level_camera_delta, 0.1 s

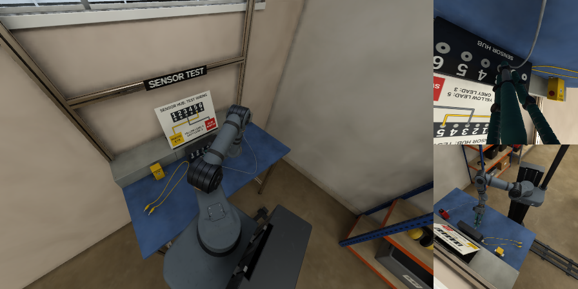R -71 811 668, -57 67 47, 17 66 -73, 24. Base. Camera 892, 0 73 68, 100 0 0

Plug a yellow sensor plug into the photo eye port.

R514469486500500500500
